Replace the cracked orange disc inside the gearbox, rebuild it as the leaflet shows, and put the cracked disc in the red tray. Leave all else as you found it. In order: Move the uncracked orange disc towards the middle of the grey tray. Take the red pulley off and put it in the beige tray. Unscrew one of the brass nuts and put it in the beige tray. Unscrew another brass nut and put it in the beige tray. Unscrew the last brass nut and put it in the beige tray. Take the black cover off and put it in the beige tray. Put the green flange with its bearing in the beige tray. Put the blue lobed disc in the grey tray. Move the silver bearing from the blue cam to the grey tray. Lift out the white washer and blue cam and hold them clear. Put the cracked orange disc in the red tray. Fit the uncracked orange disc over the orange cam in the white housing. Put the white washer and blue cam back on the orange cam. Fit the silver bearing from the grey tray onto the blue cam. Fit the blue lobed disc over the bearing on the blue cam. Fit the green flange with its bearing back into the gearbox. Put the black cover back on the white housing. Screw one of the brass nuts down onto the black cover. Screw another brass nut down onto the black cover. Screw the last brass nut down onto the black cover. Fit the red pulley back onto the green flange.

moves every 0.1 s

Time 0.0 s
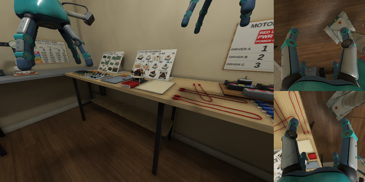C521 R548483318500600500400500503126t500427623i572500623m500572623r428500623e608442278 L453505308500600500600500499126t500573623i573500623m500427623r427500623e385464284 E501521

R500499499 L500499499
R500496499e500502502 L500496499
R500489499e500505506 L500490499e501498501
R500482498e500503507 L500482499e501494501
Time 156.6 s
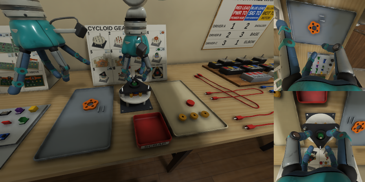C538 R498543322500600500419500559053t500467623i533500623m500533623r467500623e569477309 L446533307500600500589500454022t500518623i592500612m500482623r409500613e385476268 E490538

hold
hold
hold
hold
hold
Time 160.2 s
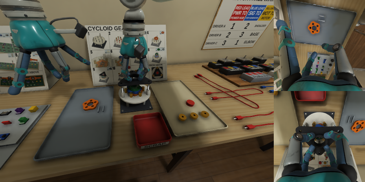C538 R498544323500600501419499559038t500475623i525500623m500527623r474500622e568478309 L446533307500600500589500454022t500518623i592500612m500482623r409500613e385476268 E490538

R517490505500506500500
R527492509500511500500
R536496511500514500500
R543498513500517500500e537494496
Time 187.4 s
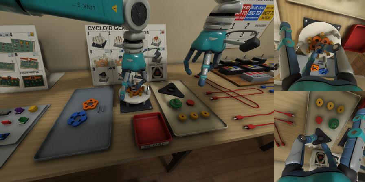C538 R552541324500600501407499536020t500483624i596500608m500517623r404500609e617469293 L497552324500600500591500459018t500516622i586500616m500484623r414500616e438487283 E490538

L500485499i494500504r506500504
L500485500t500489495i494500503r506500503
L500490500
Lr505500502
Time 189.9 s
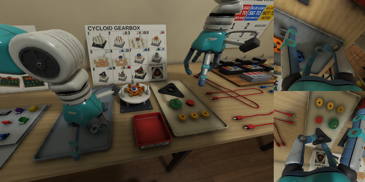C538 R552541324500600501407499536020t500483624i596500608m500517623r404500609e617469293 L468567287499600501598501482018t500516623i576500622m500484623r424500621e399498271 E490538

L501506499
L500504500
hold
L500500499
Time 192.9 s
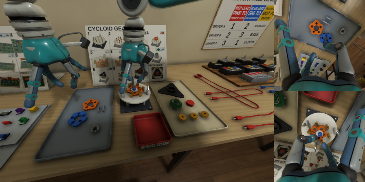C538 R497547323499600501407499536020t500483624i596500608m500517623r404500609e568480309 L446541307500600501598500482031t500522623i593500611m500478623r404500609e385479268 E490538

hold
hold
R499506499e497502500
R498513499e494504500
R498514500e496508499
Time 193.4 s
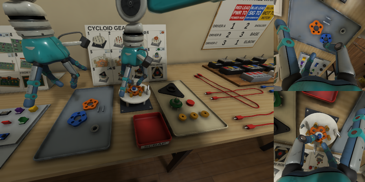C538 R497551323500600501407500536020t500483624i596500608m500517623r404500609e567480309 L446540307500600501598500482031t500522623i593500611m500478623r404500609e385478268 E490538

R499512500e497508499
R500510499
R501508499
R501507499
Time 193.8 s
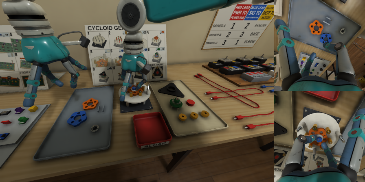C538 R497555323499600501407499536020t500483624i596500608m500517623r404500609e566483308 L446540307500600501598500482031t500522623i593500611m500478623r404500609e385478268 E490538

R500505499
hold
hold
R500499499
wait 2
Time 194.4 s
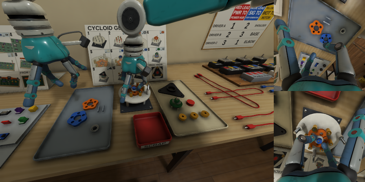C538 R497557323500600501407499536020t500483623i596500608m500517623r404500609e566484308 L446540307500600501598500482031t500522623i593500611m500478623r404500609e385478268 E490538

hold
R500500499t500499499
hold
hold
hold
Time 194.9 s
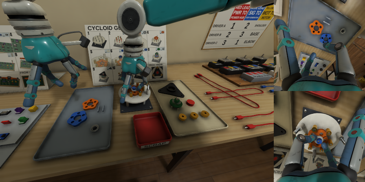C538 R497557323500600501407499536021t500482622i596500608m500516623r404500609e566484308 L446540307500600501598500482031t500522623i593500611m500478623r404500609e385478268 E490538

hold
Rt500500501
R500498499m500501501
hold
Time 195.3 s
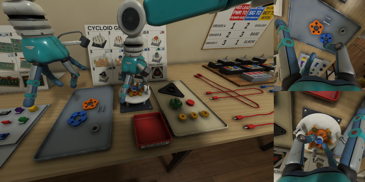C538 R497557323500600501407499536021t500483623i596500608m500517623r404500609e566484308 L446540307500600501598500482031t500522623i593500611m500478623r404500609e385478268 E490538

R500498500m500501500
hold
hold
hold
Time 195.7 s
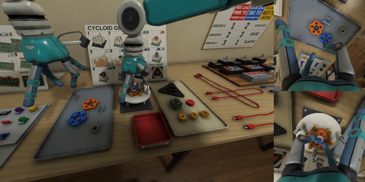C538 R497557323500600501407499536022t500482623i596500608m500517623r404500609e566484308 L446540307500600501598500482031t500522623i593500611m500478623r404500609e385478268 E490538

Rt500505500m500496500
Rm500495500
Rt500506500m500495500
Rt500506500m500499500
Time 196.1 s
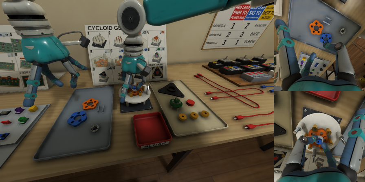C538 R497556323500600501407499536016t500486624i596500608m500515624r404500609e566484308 L446540307500600501598500482031t500522623i593500611m500478623r404500609e385478268 E490538

Rt500504498i499500501m500495497
R500499499t500506496i495500504m500490495r505500504
hold
R500496499t500508496i495500504m500490496r505500504
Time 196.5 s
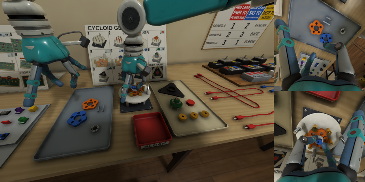C538 R497556323500600501407499536014t500486624i592500612m500514623r408500612e566484308 L446540307500600501598500482031t500522623i593500611m500478623r404500609e385478268 E490538

R500492499i495500504r505500504
R500488499i495500504r505500504
R501487498i494500504r506500504
R501486499i494500504r506500504
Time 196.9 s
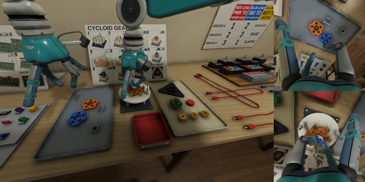C538 R497552323500600501407499536014t500486624i586500616m500514623r414500616e567482308 L446540307500600501598500482031t500522623i593500611m500478623r404500609e385478268 E490538

R500486499
R500490499i496500503r505500503
hold
hold
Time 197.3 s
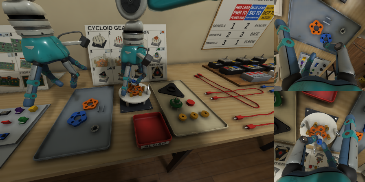C538 R497549323499600501407499536014t500486624i582500619m500514623r419500619e567480309 L446540307500600501598500482031t500522623i593500611m500478623r404500609e385478268 E490538

Ri502500499m500491496r502500501
R500497499 Lt500505500m500496500
R502488499i503500498r502500501 Lt500513500m500487500
R506480499i503500498 L502498500t500515500m500485500
R519482499 L510499502500495500500m500488500
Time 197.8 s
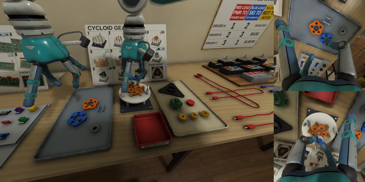C538 R497546323499600501407499536014t500486624i585500618m500514623r420500620e569478309 L446540307500600501598500482046t500530623i593500611m500471623r404500609e386478268 E490538

R533487499 L519499505500490500500
R543493500 L528499509500486501500
R547496500e543492494 L535500511500482501500
R548497499 L540501512500479500500
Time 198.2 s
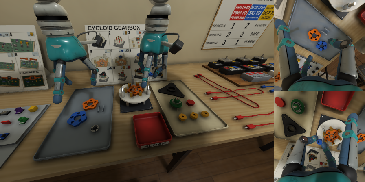C538 R515542323499600501407499536014t500486624i587500616m500514623r421500620e586475308 L458541311499600500600501503062t500538623i593500611m500462623r404500609e396480274 E490538

R548497499 L543500513501478500500
R549498499 L544500513501477500500
R548497500 L544500513501477500500
R544497500 L544499514501477500500
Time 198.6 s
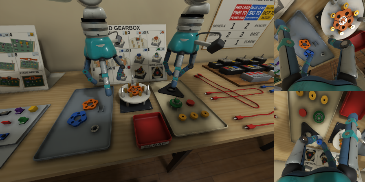C538 R536541323499600501407499536014t500486624i587500616m500514623r421500620e605472301 L477542317499600500593501537062t500538623i593500611m500462623r404500609e414482281 E490538

R540497499 L544500513501477500500
R533498499 L541500512501479500500
R525498500 L536501511501481499500
R514498500 L526505508501486499500
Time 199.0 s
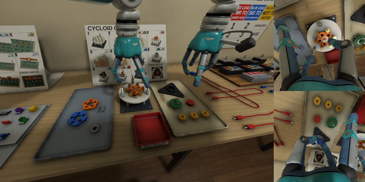C538 R550541324499600501407499536014t500486624i587500616m500514623r421500620e616470294 L493542322499600500578501562062t500538623i593500611m500462623r404500609e434483284 E490538

R504498499 L516509504500492500500
L507506502
L502502500501499500500
L500499499
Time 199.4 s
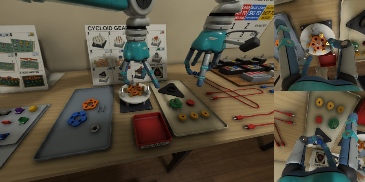C538 R552541324500600501407499536014t500486624i587500616m500514623r421500620e617470293 L499545324499600500571500570063t500538623i593500611m500462623r404500609e440484283 E490538

hold
hold
hold
hold
Rt500509496m500492497 Lt500495500m500494500
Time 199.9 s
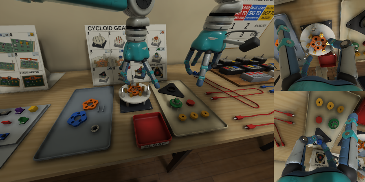C538 R552541324500600501407499536014t500486624i587500616m500514623r421500620e617470293 L499545324499600501571500570063t500538623i593500611m500462623r404500609e440484283 E490538

hold
Lm500494500
hold
hold
hold
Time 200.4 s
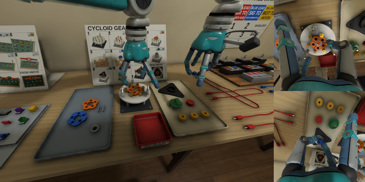C538 R552540324500600501407499536014t500487624i587500616m500515624r421500620e617470293 L499545324499600501571500570064t500533623i593500611m500456623r404500609e440484283 E490538

hold
hold
hold
L501508500
L501517500500499500500
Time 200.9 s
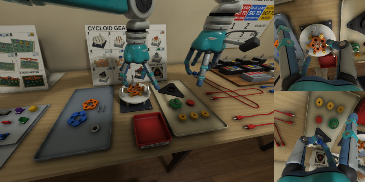C538 R552540324500600501407499536014t500487624i587500616m500515624r421500620e617470293 L499548325499600500571500570064t500533623i593500611m500455623r404500609e440485283 E490538

L501518499
L501515499
L501512499
L500511499
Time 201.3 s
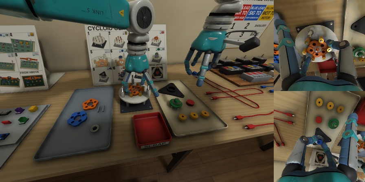C538 R552541324500600501407499536014t500487624i587500616m500515624r421500620e617470293 L499554325499600500570500571064t500533623i594500611m500455623r404500609e442489282 E490538

L500508500
L500505500
hold
hold
Lt500496500m500504500
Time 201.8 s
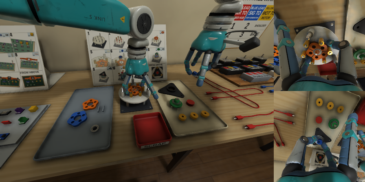C538 R552541324500600501407499536014t500487624i587500616m500515624r421500620e617470293 L499557325499600500570500571064t500533623i594500611m500456623r404500609e443491281 E490538

Lt500495500m500505500
Lt500495500i503500498
Lt500495500m500505500
Lt500499500m500501500
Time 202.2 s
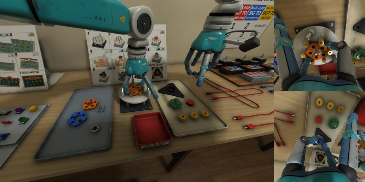C538 R552541324500600501407499536014t500487624i587500616m500515624r421500620e617470293 L499557325499600501570500571056t500529623i595500610m500459623r404500609e443490282 E490538

Lt500492497i499500500m500513498r501500501
Lt500484493i496500504m500526493r503500503
Lt500477489i495500504m500535487r506500505
Li495500504r506500505
L500496499t500477489i495500504m500534487r506500504
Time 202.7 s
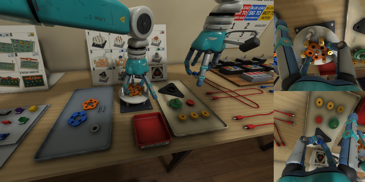C538 R552541324500600501407499536014t500487624i587500616m500515624r421500620e617470293 L499557325499600500570500571052t500527622i592500612m500461623r408500612e443491281 E490538

L500492499i495500504r505500504
L500489499i494500504r506500504
L500487499i494500504r506500504
L500485500i495500503r504500502
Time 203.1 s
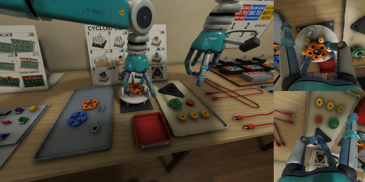C538 R552540324500600501407499536014t500487624i587500616m500515624r421500620e617470293 L499554325499600501570500571052t500526622i586500617m500461623r414500617e442489282 E490538

L500485500i495500503r503500502
L500490499r503500502
hold
Li498500501r501500501
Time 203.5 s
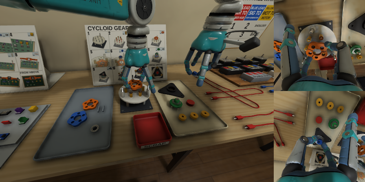C538 R552540324500600501407499536014t500487624i587500616m500515624r421500620e617470293 L499550325499600501570500571052t500526622i580500620m500461623r419500620e441487283 E490538

hold
Rm500490495 L500497499i498500501r498500499
L501487497500502500500r497500498
L502478492500507500500
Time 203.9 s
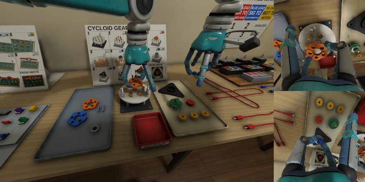C538 R552541324500600501407499536014t500487624i587500616m500514623r421500620e617470293 L500546324499600501572500569052t500526622i579500621m500461623r417500619e441485283 E490538

L506481479500522500500
L511488464500537500500
L514494455499546500500
L514497451499551500500
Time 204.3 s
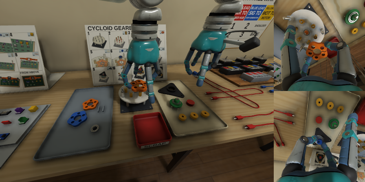C538 R552540324500600501407499536014t500487624i587500616m500514623r421500620e617470293 L505542308499600500598500518052t500526622i578500621m500461623r417500619e437482284 E490538

L515499450499552500500
L514502452500550500500e505504499
L513512459500543500500
L510523468499533500500
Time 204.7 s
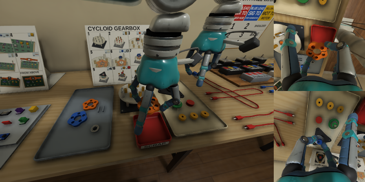C538 R552541324500600501407499536014t500487624i587500616m500514623r421500620e617470294 L511547289499600501587501450052t500526622i578500621m500461623r417500619e439484283 E490538

L505527482499519500500
L502525492
L500515498
hold
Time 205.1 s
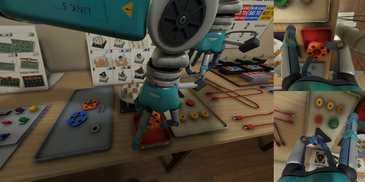C538 R552541324500600501407499536014t500487624i587500616m500514623r421500620e617470293 L511556286500600500581501441052t500526622i578500621m500461623r417500619e441489282 E490538

L500499500500500500500
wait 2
L500508500
L500517501
L500519501
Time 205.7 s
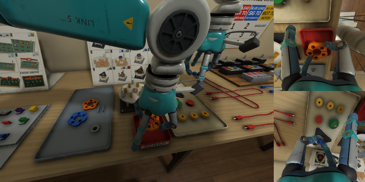C538 R552541324500600501407499536014t500487624i587500616m500514623r421500620e617470293 L511560287499600500581501441052t500526622i578500621m500461623r417500619e441491281 E490538

Rt500509495m500492496 L500517501
L500516500
L500514499
L500509499
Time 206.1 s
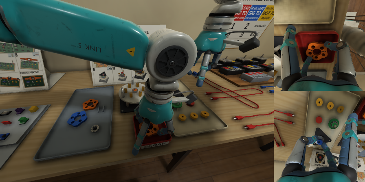C538 R552541324500600501407499536014t500487623i587500616m500515624r421500620e617470293 L511567287499600500581501441052t500526622i578500621m500461623r417500619e442495280 E490538

L500505500
L500504499
L500503499
L500501499
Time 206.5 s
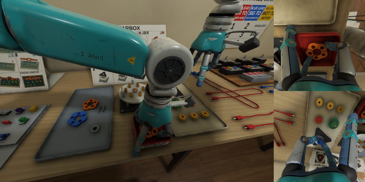C538 R552541324500600501407499536014t500487623i587500616m500515624r421500620e617470293 L511570287500600500581501441052t500526622i579500621m500461623r417500619e442497280 E490538

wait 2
Lt500489496m500518496r499500499
Lt500501500m500501500r499500500
Lt500501500m500499500
Lt500502500m500497500
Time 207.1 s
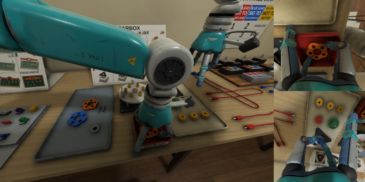C538 R552541324500600501407499536014t500487623i587500616m500515624r421500620e617470293 L511570287499600500581501441055t500529623i579500621m500460623r418500619e442497280 E490538

Lt500502500m500496500
Lt500504500i501500499m500496500
Lm500496500
Lt500504499i502500499m500496500
Li501500500
Lt500501500i500500501r501500501
L499499500t500499500i501500500m500497500
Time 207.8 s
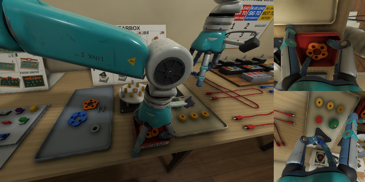C538 R552541324500600501407499536014t500487623i587500616m500515624r421500620e617470293 L511570287499600500581501441065t500534622i579500620m500456623r417500618e442497280 E490538

L497498502i501500499r499500500
L497495502t500499500i501500499m500500501
L497492501i499500500m500504500
L499485500i502500499m500507500
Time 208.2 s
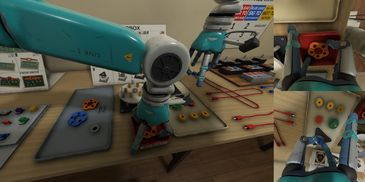C538 R552541324500600501407499536014t500487623i587500616m500515624r421500620e617470293 L510568288499600500581501441065t500533622i578500622m500455623r417500619e441496280 E490538

L500476500i503500498
L500467500t500505500i511500493r495500496
L500460500t500506501i512500491r495500497
L494457502500496500500i511500493r491500493
